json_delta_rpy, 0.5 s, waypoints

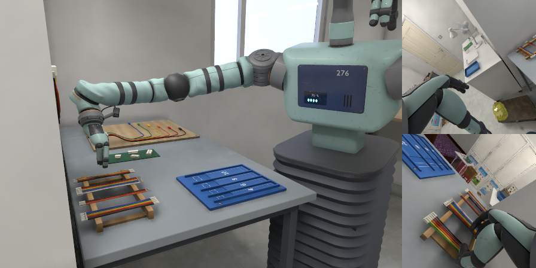R 625 -388 51, 0 0 -100, 34 94 0, 17, tips 14 19 91, 14 60 92, 5 37 62. L 428 177 386, 0 0 -100, -100 0 0, 81, tips 13 10 103, 18 -89 104, 3 -90 105. Base. Camera 980 292 330, -71 -65 -25, -68 74 0

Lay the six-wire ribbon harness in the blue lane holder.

{"right": {"position": {"x": -0.2, "y": -0.7, "z": -34.4}, "thumb": {"thumb_x": 0.0, "thumb_y": -0.1, "thumb_z": 0.0}, "index": {"index_x": 0.0, "index_y": 0.2, "index_z": 0.1}, "middle": {"middle_x": -0.1, "middle_y": 0.0, "middle_z": 0.1}}, "left": {"position": {"x": -0.5, "y": 0.1, "z": 0.3}}}
